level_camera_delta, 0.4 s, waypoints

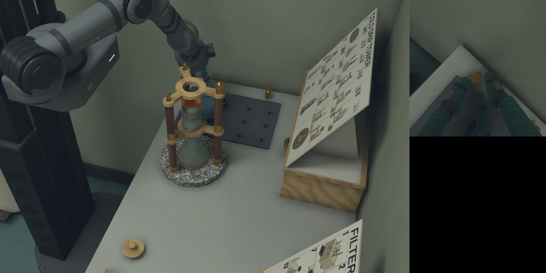R -10 1028 1300, 17 86 48, 29 -51 81, 35. Camera 1852, 0 72 70, 100 0 0

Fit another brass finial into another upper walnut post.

R509539522500501500500
